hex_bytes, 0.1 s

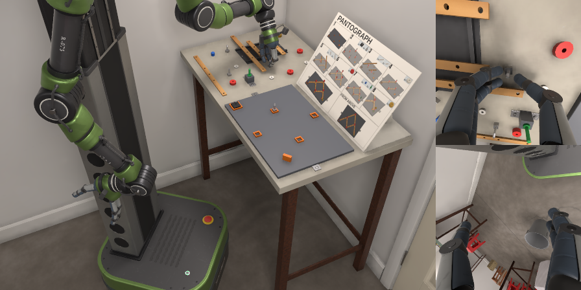R -436 1151 947, -53 85 4, 80 52 -30, 126, tips 0 -75 146, 12 74 147, -12 74 147. L 163 1039 1581, 2 100 9, 41 7 -91, 18, tips 0 18 145, 12 -17 147, -12 -17 147. Base. Camera 1869, -3 69 73, 100 4 0

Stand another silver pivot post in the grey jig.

800800800800800800000800800800800800800800800800800800800800800800DB5800800800800800800800800800800800800
